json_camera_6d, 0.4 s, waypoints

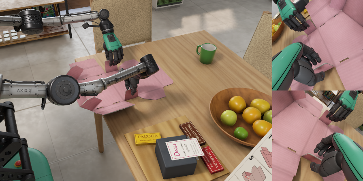R -23 -4 1185, -8 77 63, -42 -60 68, 26, tips 15 26 124, 21 67 125, 4 67 125, -12 68 122, -28 70 109. L -129 -144 1342, -7 77 63, -48 -58 66, 26, tips 15 -27 124, 21 -67 126, 4 -67 125, -12 -68 122, -28 -70 109. Base. Camera 1591, 3 -76 -65
{"right": {"position": [-0.023, -0.004, 1.185], "rotation": [-0.905, 0.210, -0.370, -0.419, -0.600, 0.682], "gripper": 0.026, "thumb": [0.015, 0.026, 0.124], "index": [0.021, 0.067, 0.125], "middle": [0.004, 0.067, 0.125], "ring": [-0.012, 0.068, 0.122], "little": [-0.028, 0.070, 0.109]}, "left": {"position": [-0.129, -0.144, 1.342], "rotation": [-0.874, 0.262, -0.410, -0.482, -0.581, 0.656], "gripper": 0.026, "thumb": [0.015, -0.027, 0.124], "index": [0.021, -0.067, 0.126], "middle": [0.004, -0.067, 0.125], "ring": [-0.012, -0.068, 0.122], "little": [-0.028, -0.070, 0.109]}, "base": [0.000, 0.000, 0.000]}

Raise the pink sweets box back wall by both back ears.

{"right": {"position": [-0.023, -0.003, 1.185], "rotation": [-0.905, 0.213, -0.368, -0.419, -0.600, 0.682], "gripper": 0.021, "thumb": [0.015, 0.029, 0.124], "index": [0.021, 0.063, 0.125], "middle": [0.004, 0.063, 0.125], "ring": [-0.012, 0.064, 0.122], "little": [-0.028, 0.066, 0.109]}, "left": {"position": [-0.130, -0.142, 1.344], "rotation": [-0.873, 0.266, -0.408, -0.483, -0.582, 0.654], "gripper": 0.020, "thumb": [0.015, -0.030, 0.124], "index": [0.021, -0.062, 0.126], "middle": [0.004, -0.063, 0.125], "ring": [-0.012, -0.064, 0.122], "little": [-0.028, -0.066, 0.109]}, "base": [0.000, 0.000, 0.000]}
